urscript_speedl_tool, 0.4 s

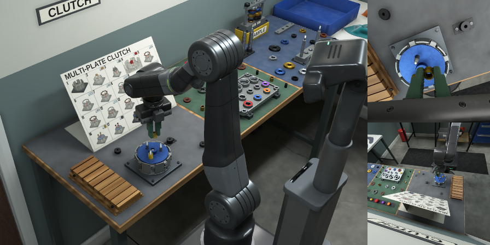R -77 952 1149, 0 100 1, 86 -1 52, 15. Base. Camera 1945, 1 62 79, 100 -2 0

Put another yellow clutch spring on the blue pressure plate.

speedl(in_tool([0.019, -0.052, 0.011, 0.00, -0.02, -0.05]), a=5)
rq_move(255)
set_base([0.000, 0.000, 0.000])
